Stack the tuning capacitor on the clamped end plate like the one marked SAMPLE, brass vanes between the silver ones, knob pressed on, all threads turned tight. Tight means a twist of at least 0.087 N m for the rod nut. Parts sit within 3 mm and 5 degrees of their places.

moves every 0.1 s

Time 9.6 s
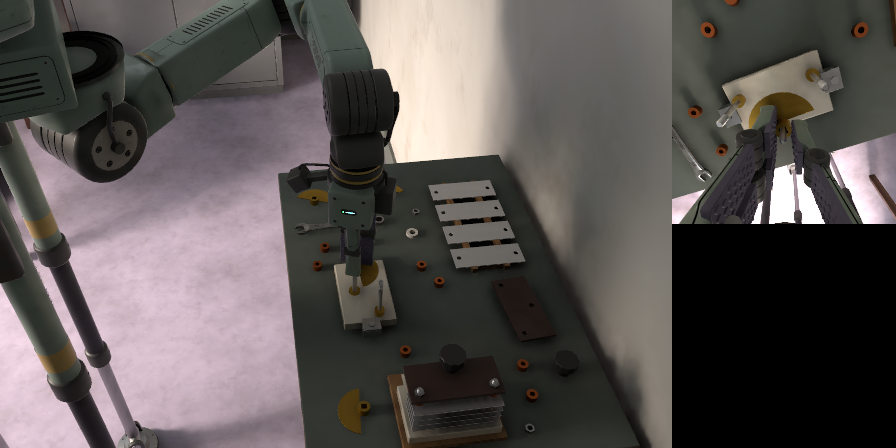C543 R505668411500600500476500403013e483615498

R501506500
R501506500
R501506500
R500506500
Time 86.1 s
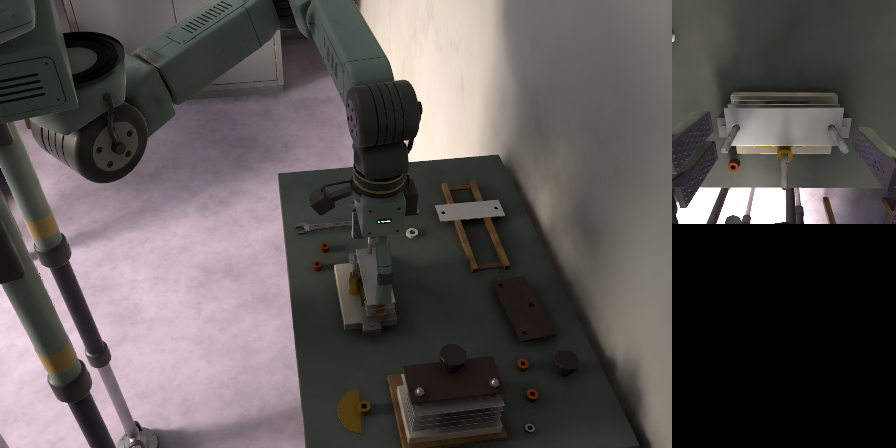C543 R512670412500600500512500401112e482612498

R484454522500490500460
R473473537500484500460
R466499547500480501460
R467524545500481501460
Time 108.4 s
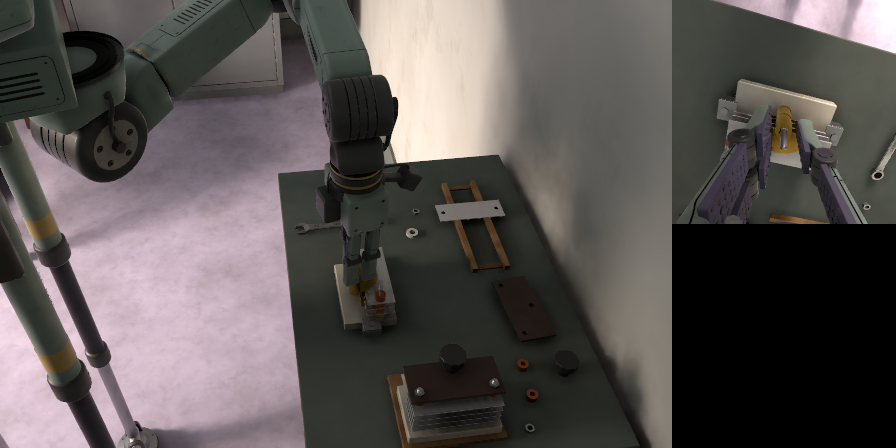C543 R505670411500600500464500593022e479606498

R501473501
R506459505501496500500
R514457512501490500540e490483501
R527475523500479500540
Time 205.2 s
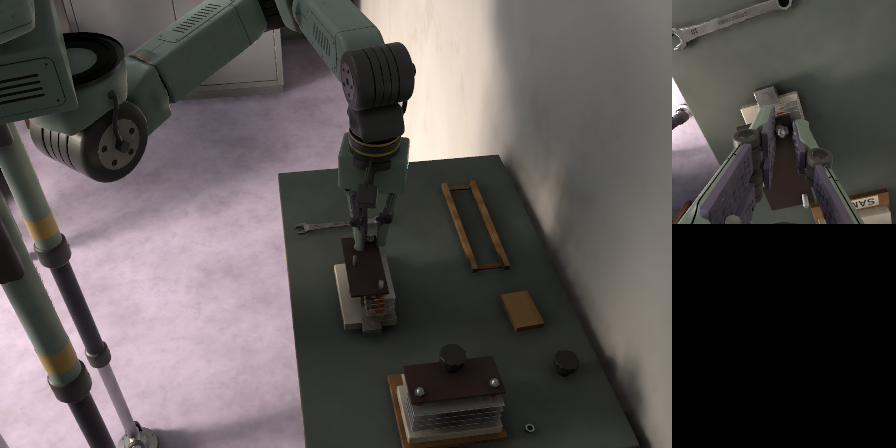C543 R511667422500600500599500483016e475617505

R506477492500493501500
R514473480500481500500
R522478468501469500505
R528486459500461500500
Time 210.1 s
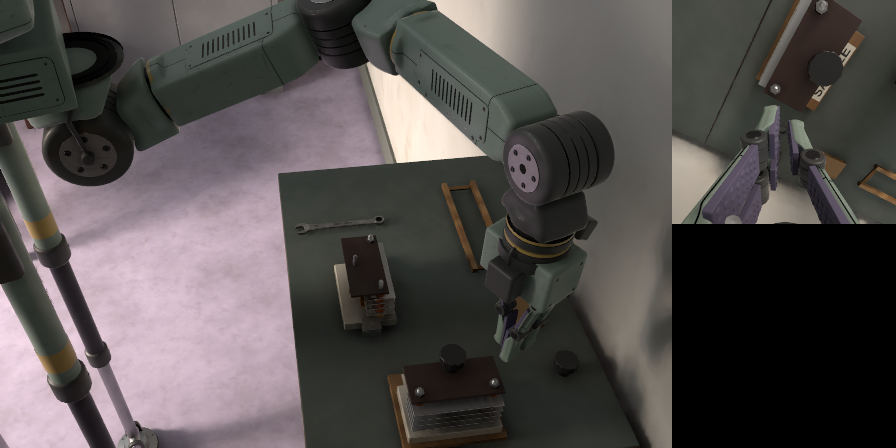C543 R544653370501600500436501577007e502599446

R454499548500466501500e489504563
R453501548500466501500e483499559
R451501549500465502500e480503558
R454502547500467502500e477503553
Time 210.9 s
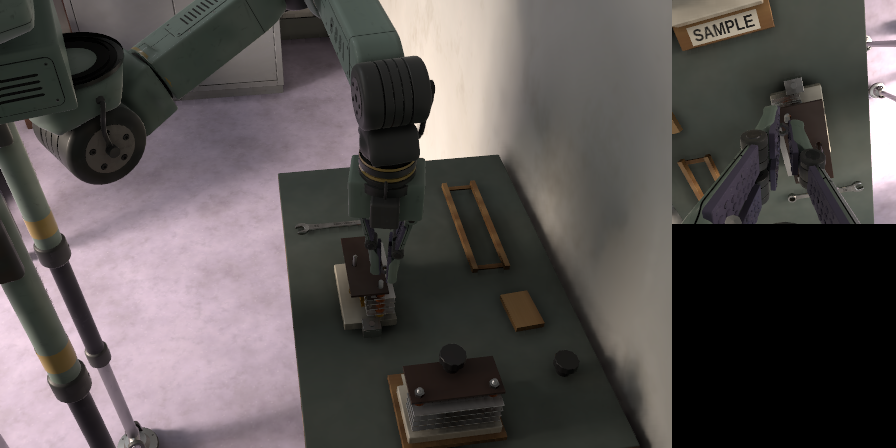C543 R513659401501600500401501510007e486600487

R496516503
R499508501
R500502500500500501500
hold
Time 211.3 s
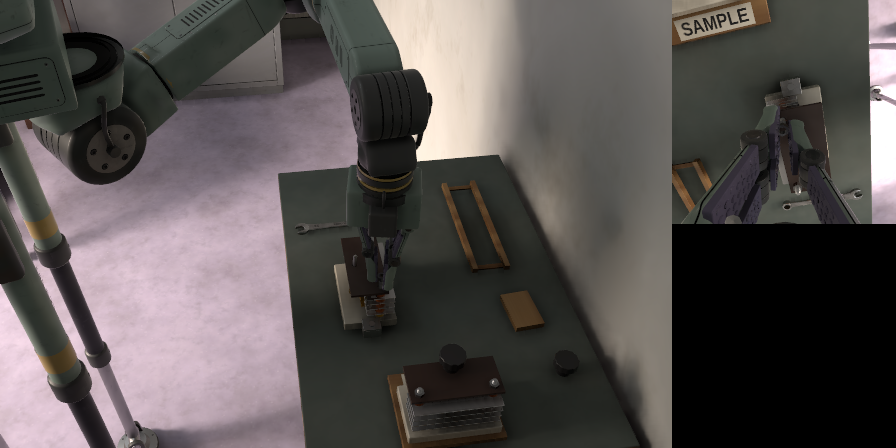C543 R512662401500600500400500509007e486602488

R500500500
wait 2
R500501500
R500502500
R500504500
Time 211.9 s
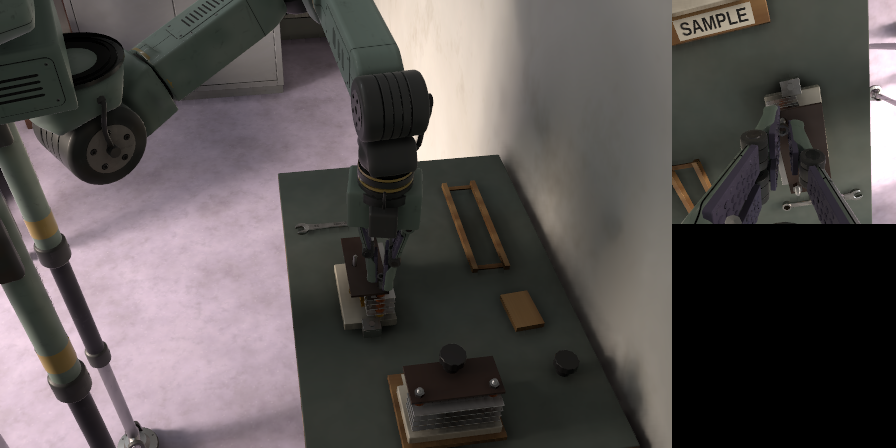C543 R512663401500600500400500509007e486602488

R500506500
R500506500
R500506500
R500505500
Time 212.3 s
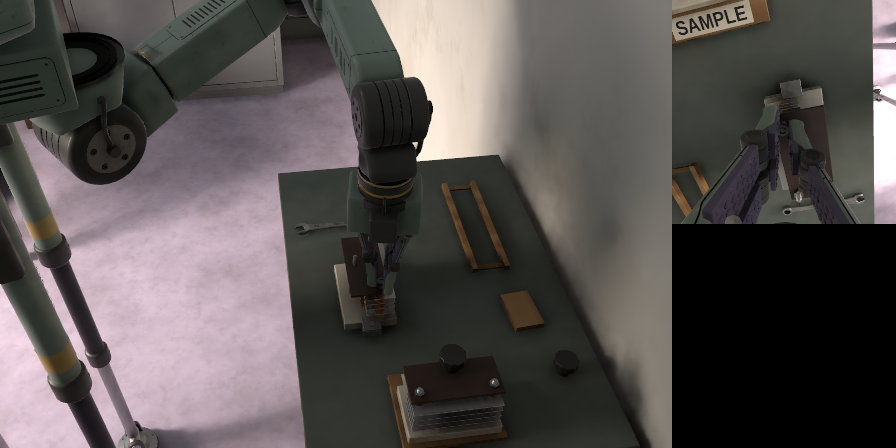C543 R513665401500600500400500509007e487603488

hold
hold
R500501501500524500500
R500501501500549500500
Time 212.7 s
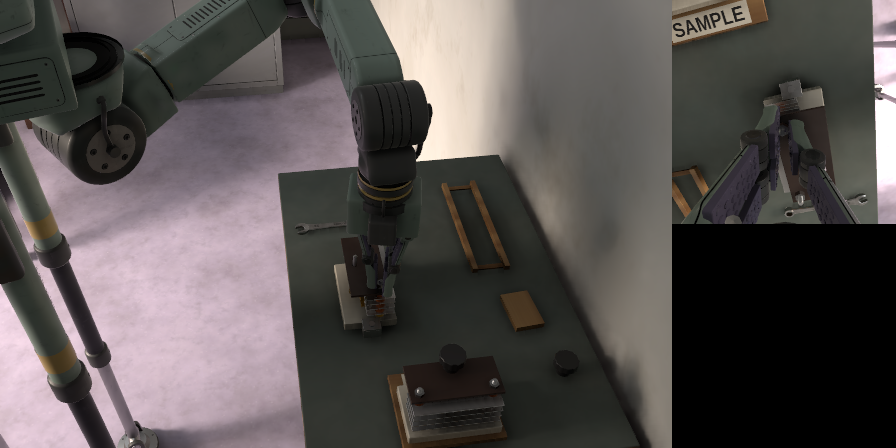C543 R512666401500600500402500520007e487604488

R500501501500563500500e507523502
R500501501500564500500
R501501501500563500500
R501501501500563500500
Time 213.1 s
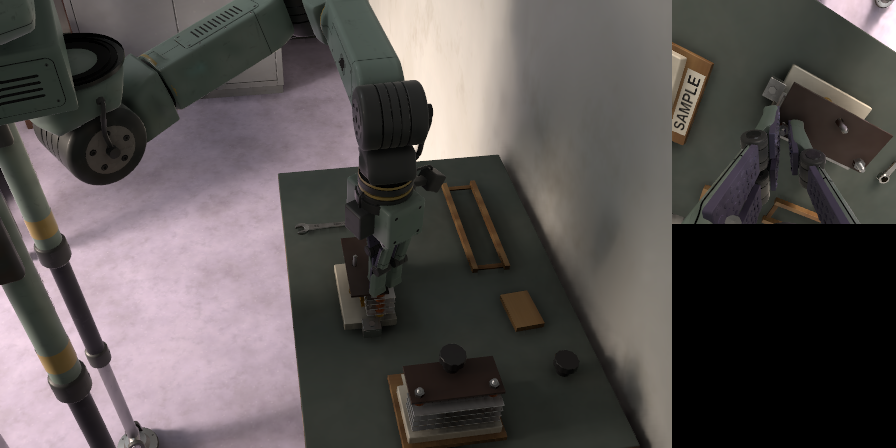C543 R513666401500600500453500588007e489612488

R501501501500563500500e506521499
R501501501500563500500
R501501501500563500500e502507499
R501501501500564500500e500500500
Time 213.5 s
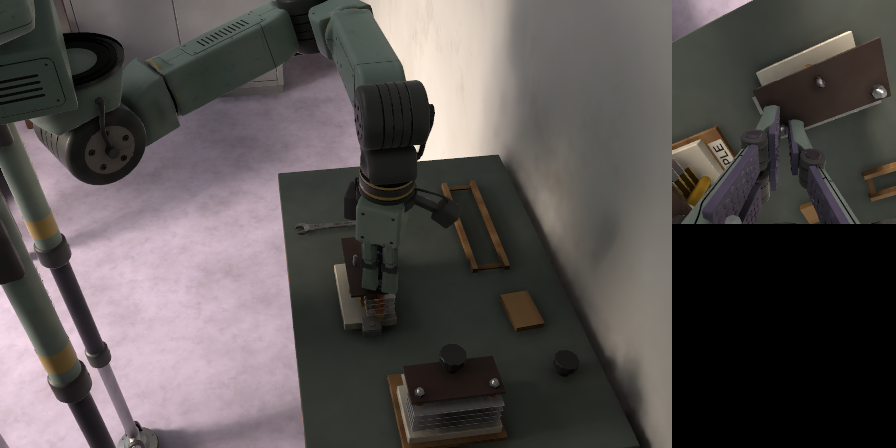C543 R513666401500600500539500592007e491618488

R501501501500563500500
R501501500500563500500e501502499
R501501500500562500500e500497499
R501501500500564500500
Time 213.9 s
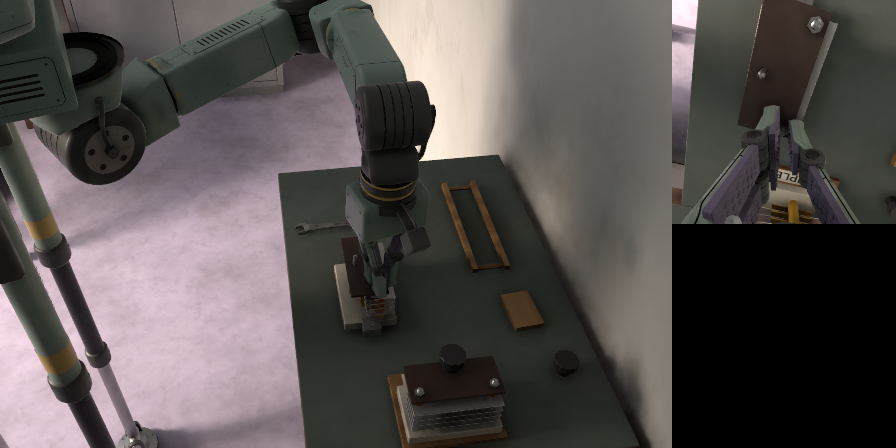C543 R513666401500600500596501528007e491618488

R501501500500563499500e500499499
R501501500500564499500e499497500
R500501500500564500500
R500501500500562500500e501501498
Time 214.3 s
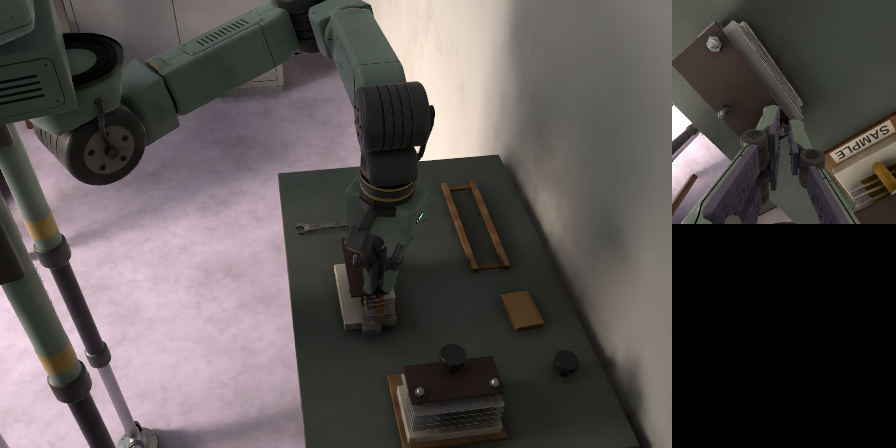C543 R513666401500600500581500442007e492619488

R500501500500562500500e500497499
R500501500500563499500
R500501500500564500500e500498499
R500501500500563500500e499496500
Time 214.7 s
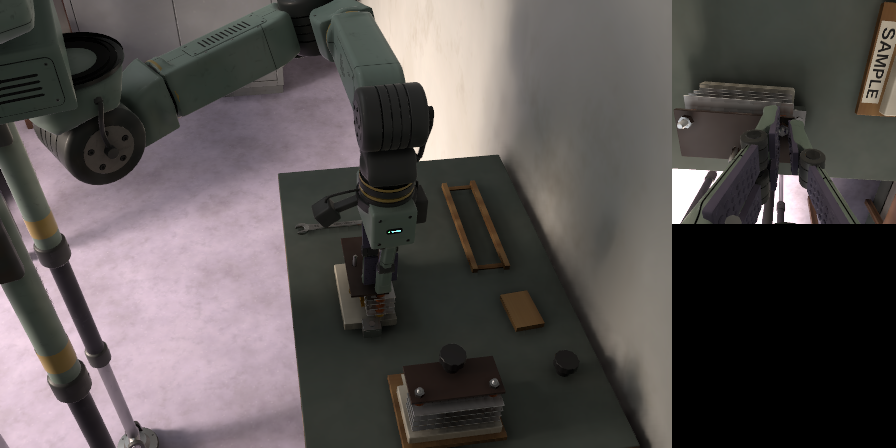C543 R513666401500600500507500400007e492619488

R500501500500563500500
R500501501500563499500
R500501501500563500500
R500501501500558500500
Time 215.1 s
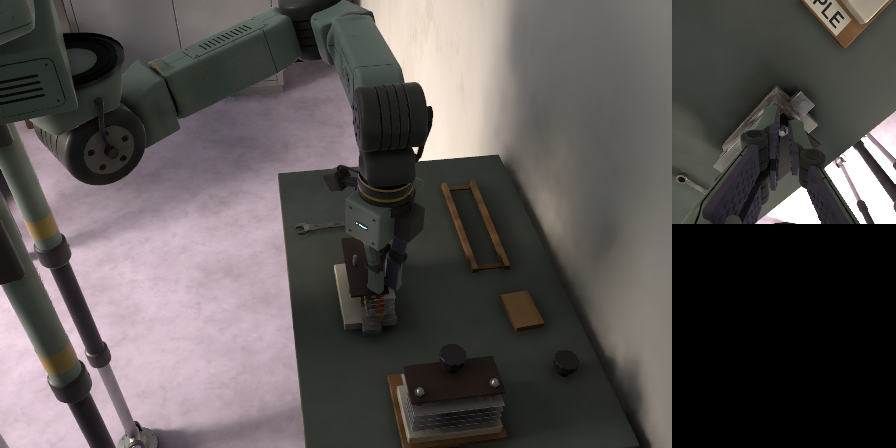C543 R513666401500600500426500432007e493622487

R500501500500538500500
hold
hold
hold
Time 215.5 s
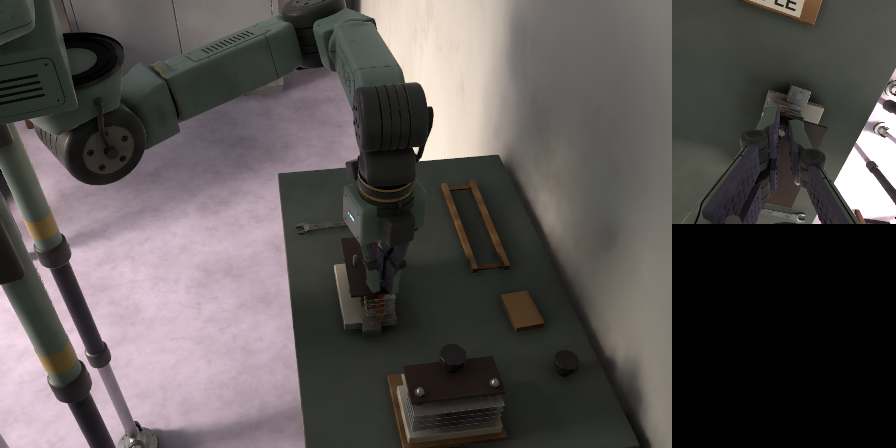C543 R513666401500600500408500460007e493624487

R500501500500476500509
R500501500500451500500
R500501500500439500500
R501499500500438500500
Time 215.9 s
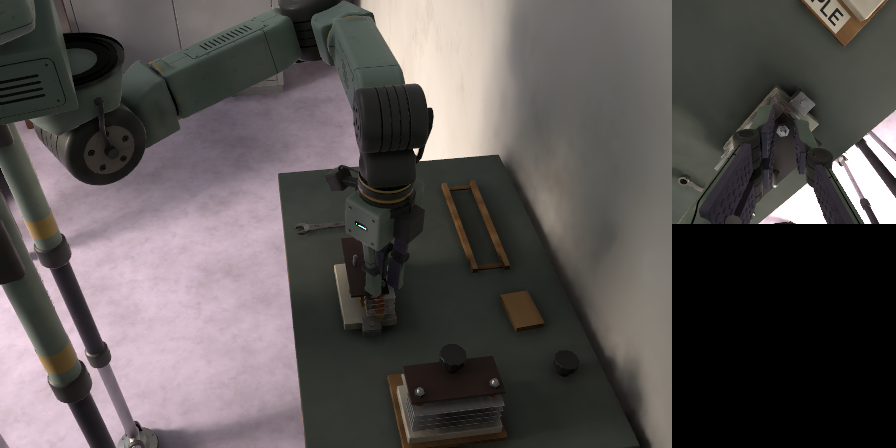C543 R513666401500600500441500419016e492621488

R501499500500438500500
R501500500500438500500
R501500500500438500500
R501500500500437500500
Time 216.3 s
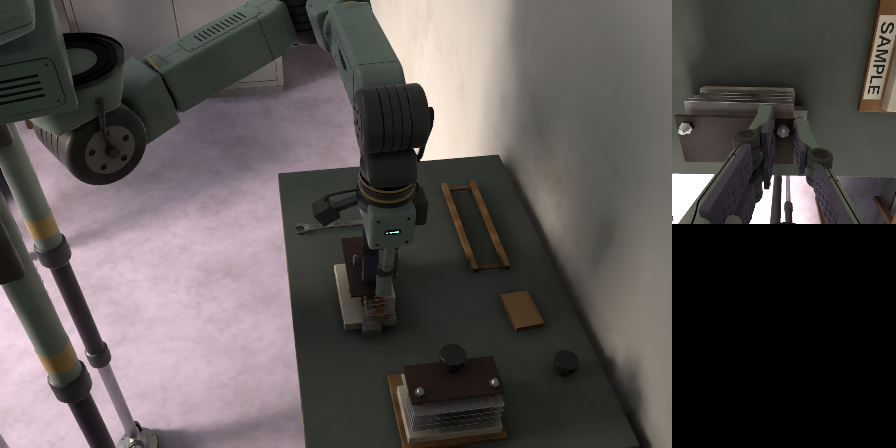C543 R513666401500600500524500403016e490613488

R500500500500438500500
R500500500500439500500
R500500501500438500500
R501500501500439500500
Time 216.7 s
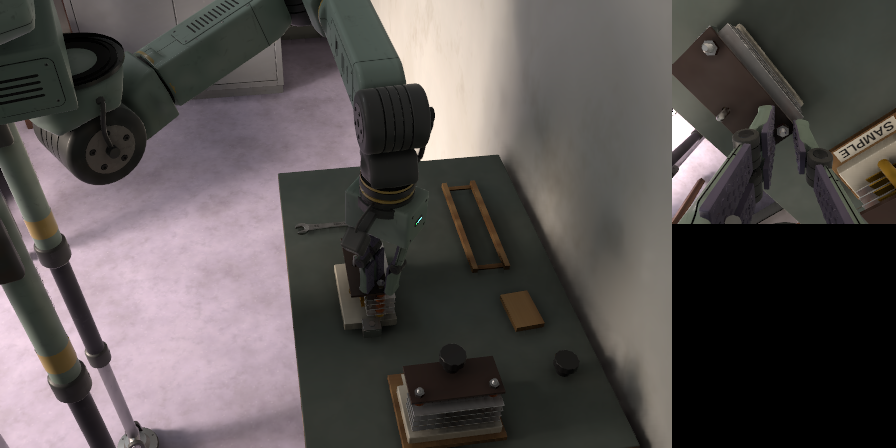C543 R513666401500600500590500456016e488605487

R501500501500438500500e498496501
R500500501500437500500e499500502
R500500500499437500500e501505501
R500500501500439499500e499499501
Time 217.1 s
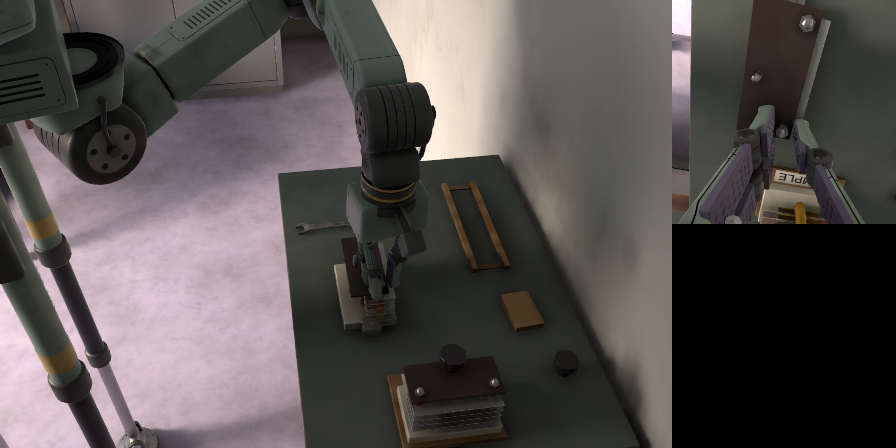C543 R513666401500600500591500542016e487604488

R499500500500440500500e499500501
R499500501500438500500e499500501
R499500500500437500500e499497500
R500500500500438500500e501501499
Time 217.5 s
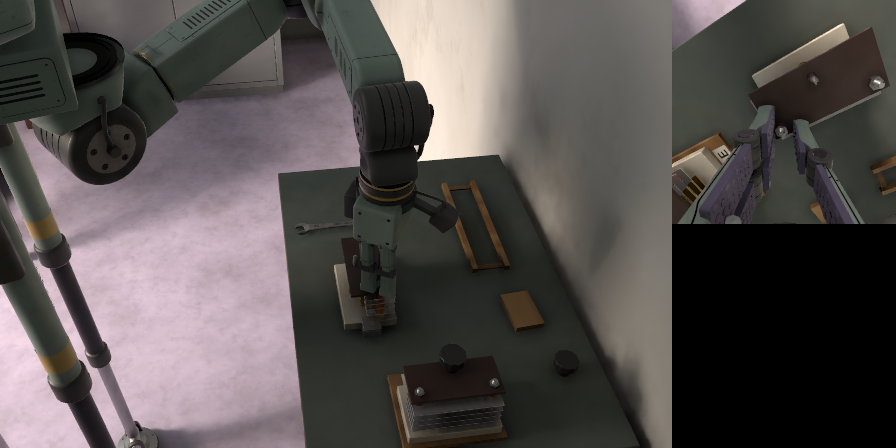C543 R513666401500600500528500596016e487603488

R499500500500438500500e499497499
R499500500500439500500e500501500
R499500500500437500500e500499499
R499500499500443500491e503507500
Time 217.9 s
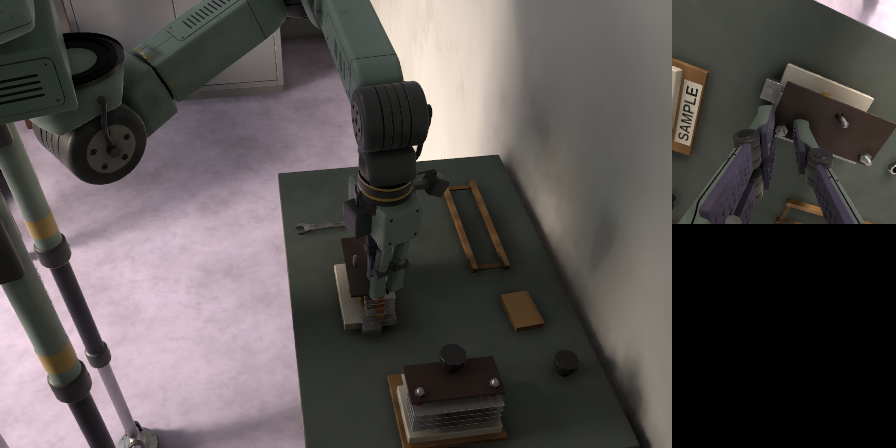C543 R513666401500600500444500583016e487603488

R500500500500463500500e503508500
R500500500500490500500
R500500500500523500500
R500500501500548500500
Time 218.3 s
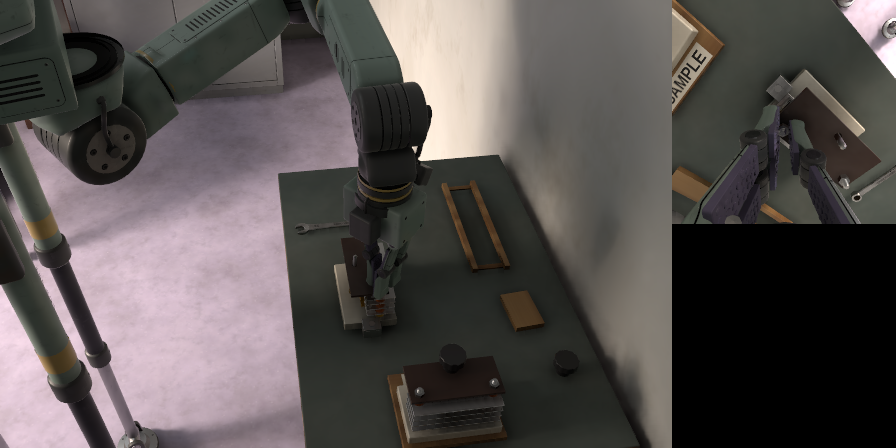C543 R513666401500600500429500570008e488606488

R501500501500560500500e507522500
R501500501500561500497
R501500500500562500500
R501500500500563500500
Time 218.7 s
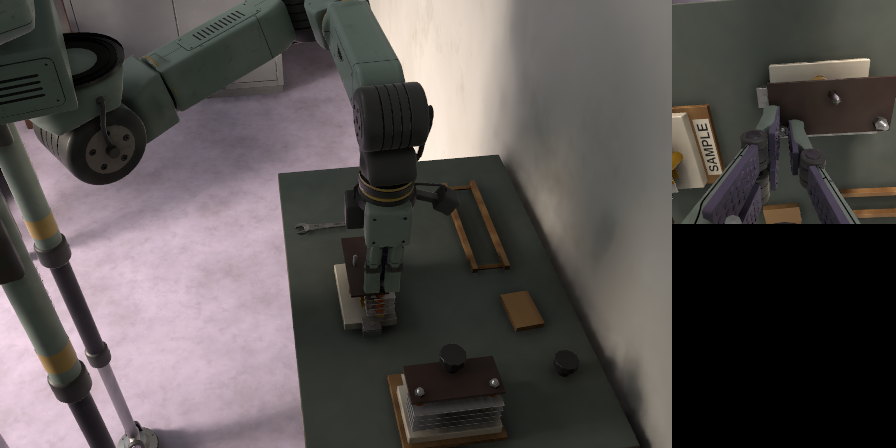C543 R513666401500600500506500600007e490615489

R501500500500563500500
R501500500500563500500
R501500500500563500500e501502499
R501500500500564500500
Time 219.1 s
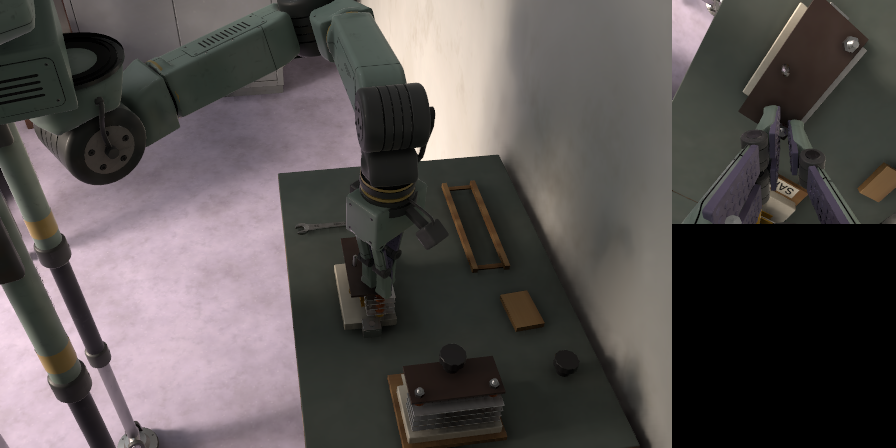C543 R513666401500600500581500559006e492619488

R500500500500563500500e501504500
R500500500500562500500e499495500
R500500500500562500500
R500500500500563500500e500500500
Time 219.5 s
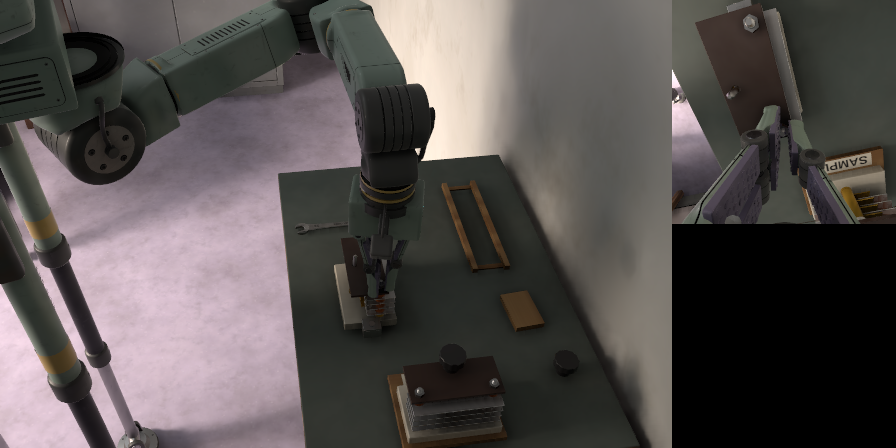C543 R513666401500600500597500475006e492619488

R500500500500563500500e499497501
R500500500500563500500
R500500500500562500500e501504500
R499500500500563500500e499496500
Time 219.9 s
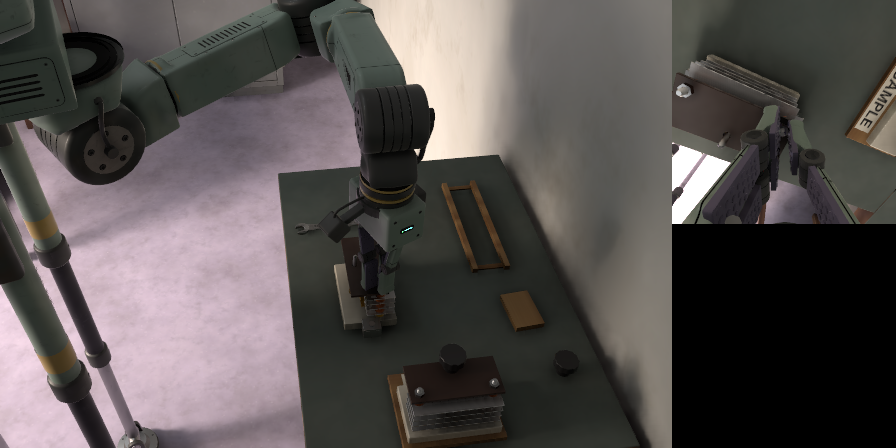C543 R513666401500600500541500409006e492620488

R499500500500562500500
R499500500500563500500
R499500501500562500500e499496500
R500500501500562500500
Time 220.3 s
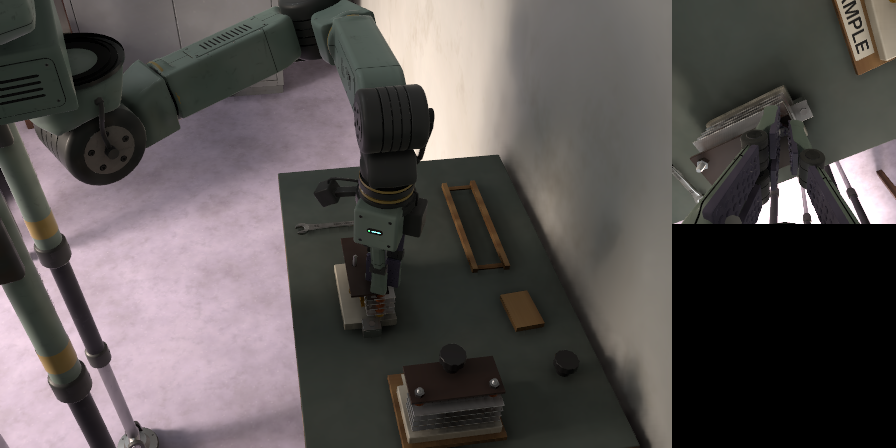C543 R513666401500600500456500410006e492619488

R500500501500562499500
R500500501500558500500
R500500501500538500500
hold
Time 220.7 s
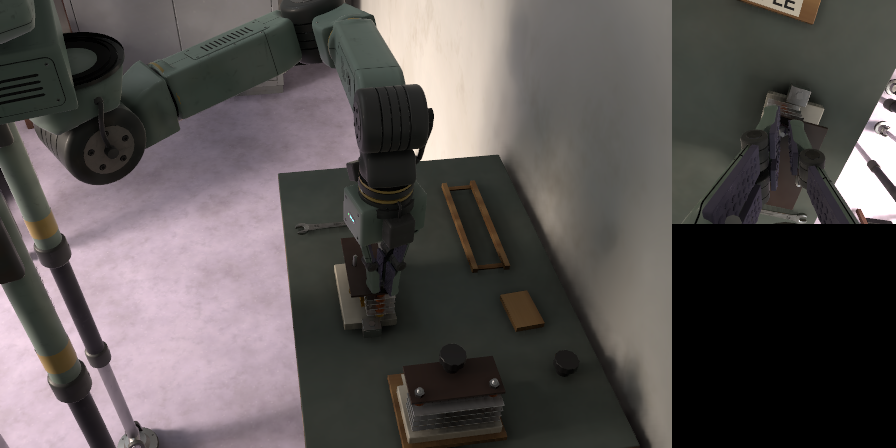C543 R512666401500600500406500465006e493623487

hold
hold
R500500500500476500509
R500500499501451500500
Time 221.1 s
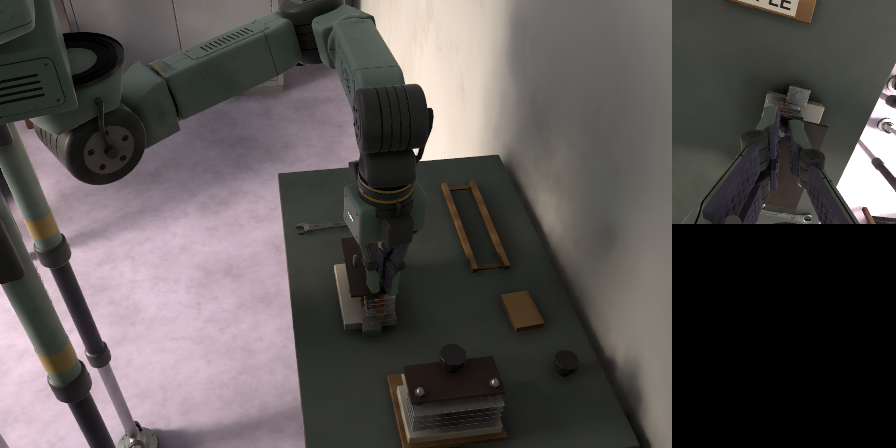C543 R513666401500600500410500457008e492622488

R500500499501439500500
R500500499500439500500
R501500500500438500500
R501500500500438500500
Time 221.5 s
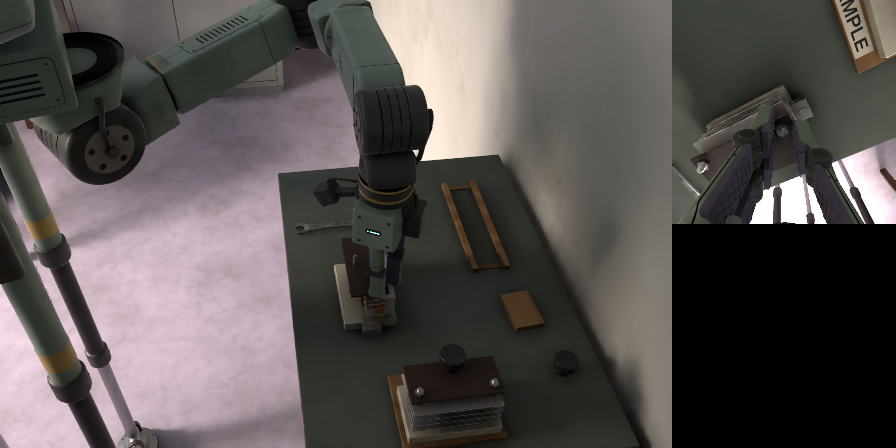C543 R513666401500600500475500403016e491615488

R501500500500439500500
R501500500500438500500
R501499500500437500500
R500500500500438500500e492476499
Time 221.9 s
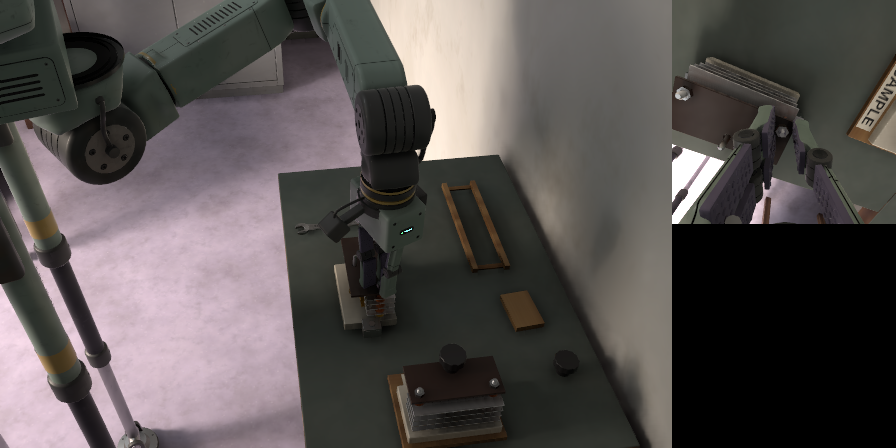C543 R513666401499600500558501419016e489608487

R500500501500439499500e494484500
R500500501500438500500e497495501
R501500501499438500500e498498501
R501500501500437500500e500502501
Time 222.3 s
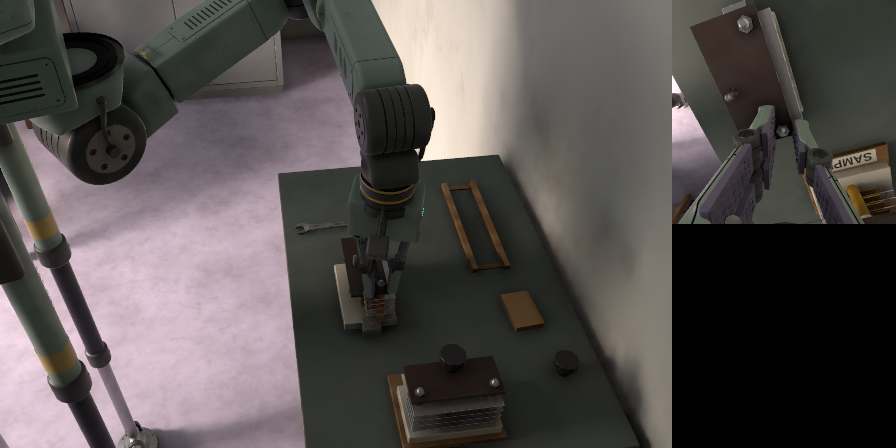C543 R513667401500600500600500491016e487603487

R500499501500438500500
R499500500500438500500e500503501
R500500501500438500500e499500501
R499500500500437500500e503509501
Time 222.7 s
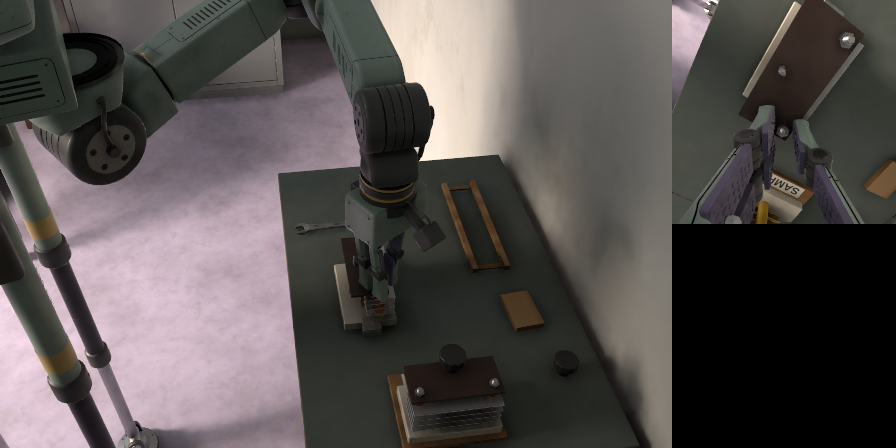C543 R513667401500600500570500571016e487604488

R500500500500439500500
R499500500500439500500e500501500
R499500501501439500500e500500500
R499500500500438500500e500499500
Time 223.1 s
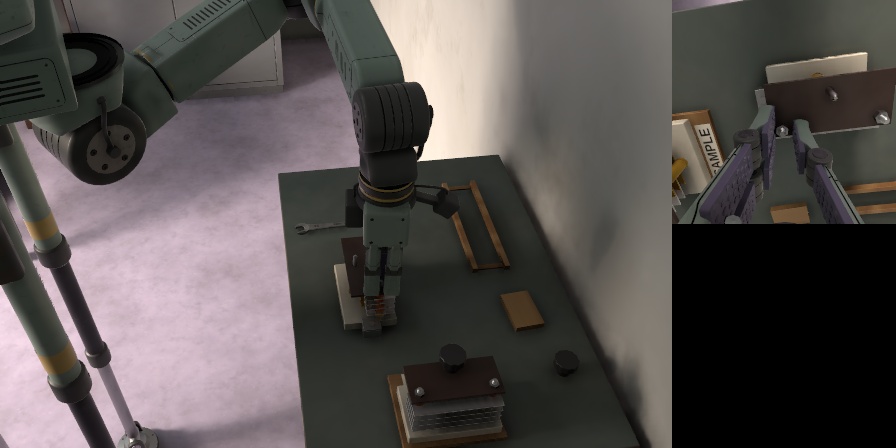C543 R513666401500600500492500600016e487604488

R499500499500438500500e501500499
R499500499500443500491
R499500499500464500500
R500500500500489500500
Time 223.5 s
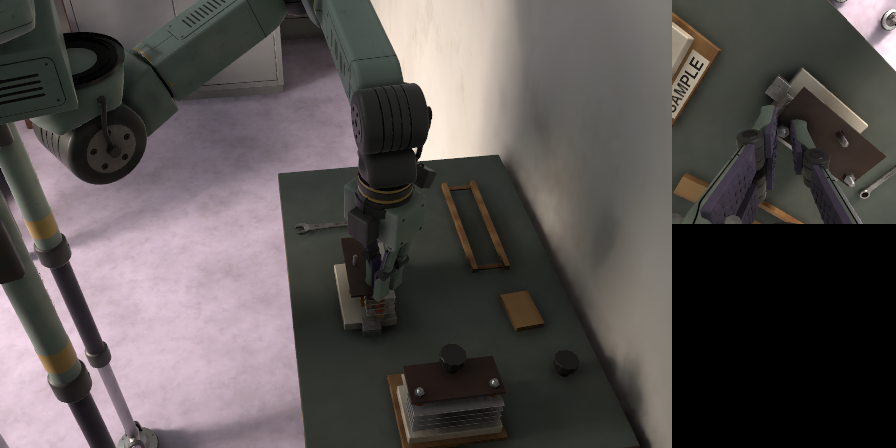C543 R513666401500600500426500567009e486602488

R500500500500523500500e504512502
R500500500500547500500
R500500500500560500500
R501500500500562500500
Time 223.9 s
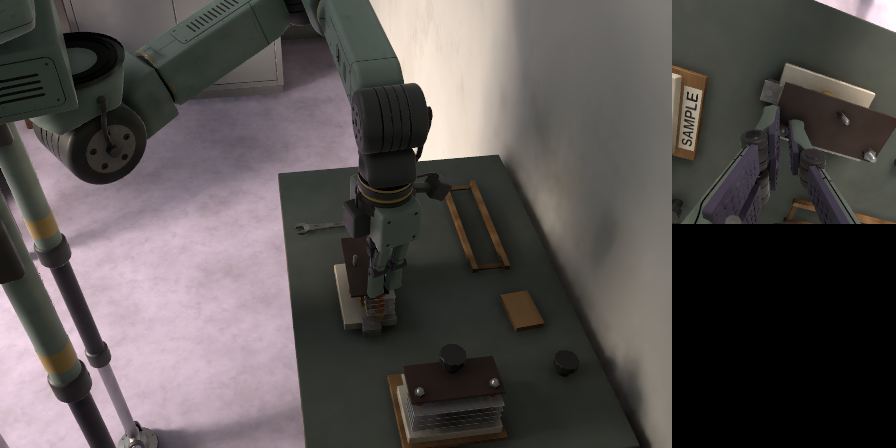C543 R513666401500600500469500595007e488607488

R501500500500563500500
R501500500500562500500e506521500
R501500500500561500500
R501500499500562501500
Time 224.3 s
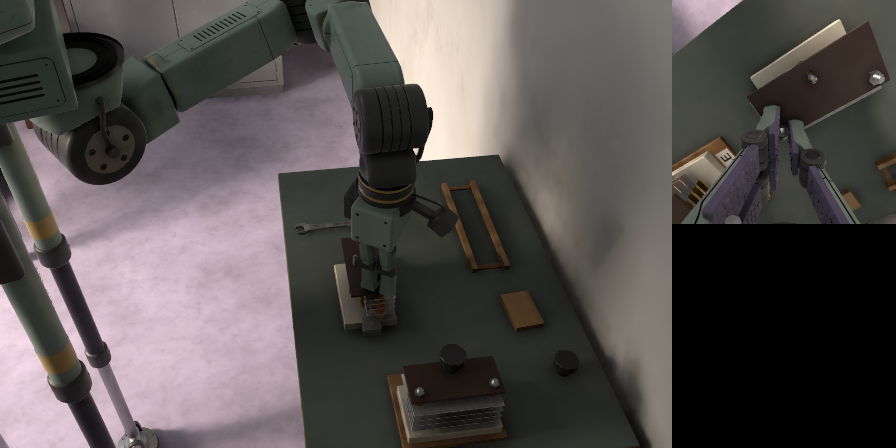C543 R513667401500600500553500585007e491615488

R501500499500562501500
R500500499499561500500e501507501
R500500499499562500500e499500502
R500500499500561500500
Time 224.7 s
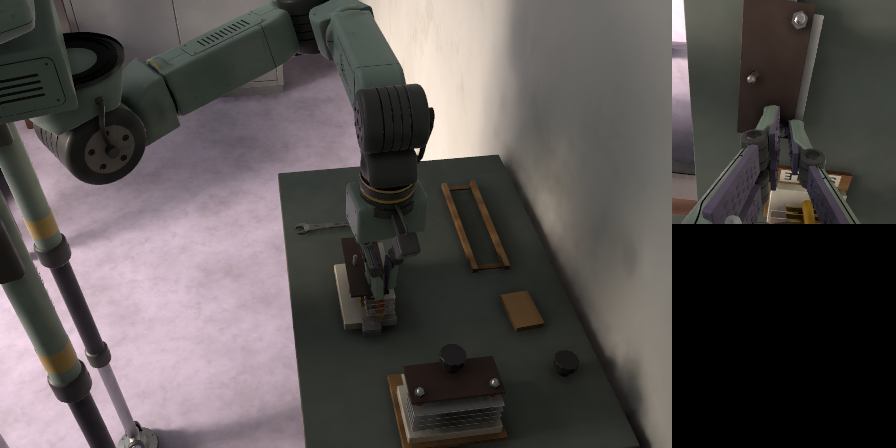C543 R513667401500600500599500515007e491618488

R500500499500562500500e502503497
R500500499500561500500e500497499
R500500499500561500500
R500500499500562500500e501503499
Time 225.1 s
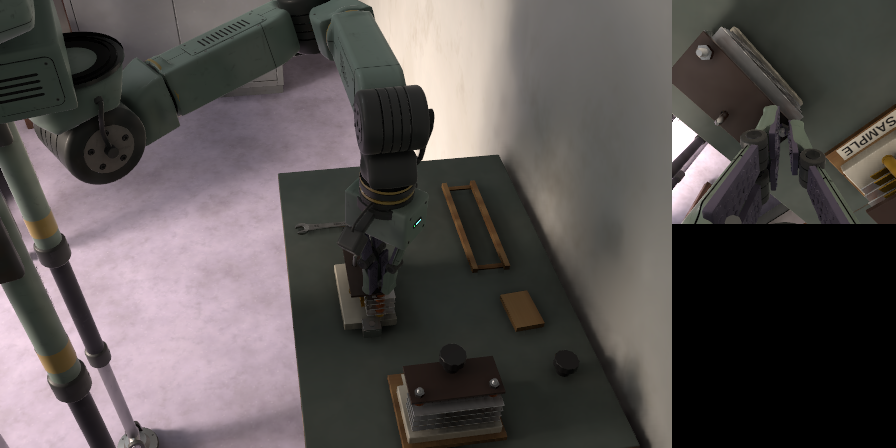C543 R513667401500600500575500434007e492619487

R499500499500562500500e499496500
R499500499500562500500
R499500500500562500500e501505500
R499500500500561501500e499497501
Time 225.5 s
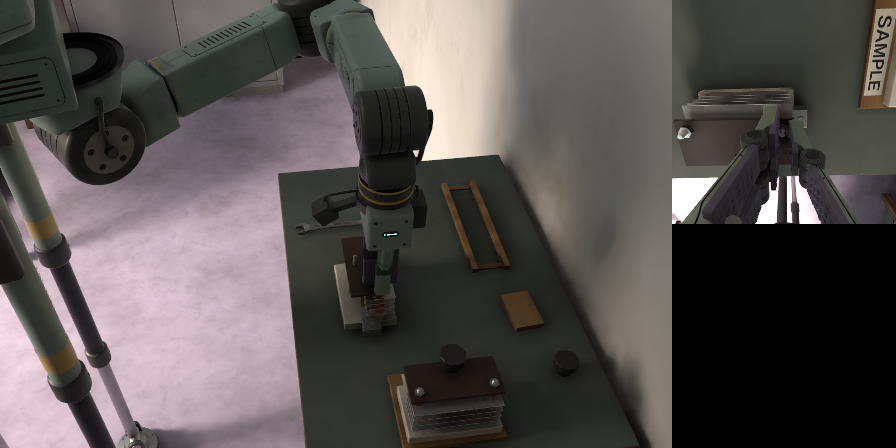C543 R513667401500600500498500400007e492620487

R499500500500562500500
R499500500500562500500
R500500500500562500500
R500500500500558500500
